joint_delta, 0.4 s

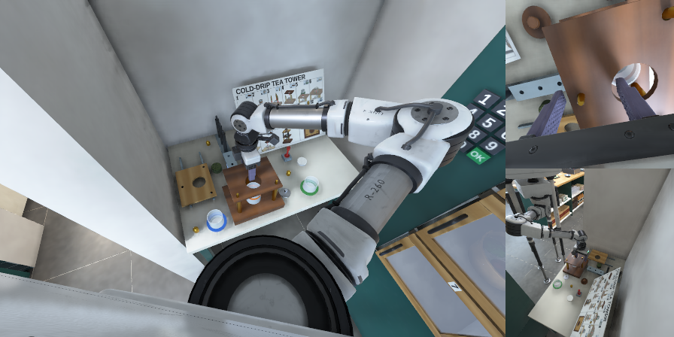R joints 45 104 -104 121 95 -71 133, 644 96 886, 0 0 -100, -86 -50 0, 70. Torso joints 666. Base. Head 9 54. Camera 242 12 1448, 58 10 -81, 16 -99 0

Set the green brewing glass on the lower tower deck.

R504517514503522497495500 B500500500
